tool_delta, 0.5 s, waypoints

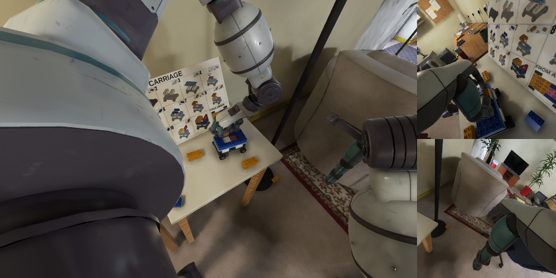R 381 454 246, 0 100 0, 85 0 52, 119, tips 21 -14 152, 30 130 154, 6 130 155. L 69 615 486, -3 100 1, 93 3 36, 13, tips 24 -34 133, 26 -80 135, 9 -55 79. Base. Head 58 53. Camera 1454, 0 80 60, 100 0 0

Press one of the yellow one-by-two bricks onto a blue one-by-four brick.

R501501500500500500500i500500500m500500500 L501501508500500500487t500493498i501508497m500500500 B500500500
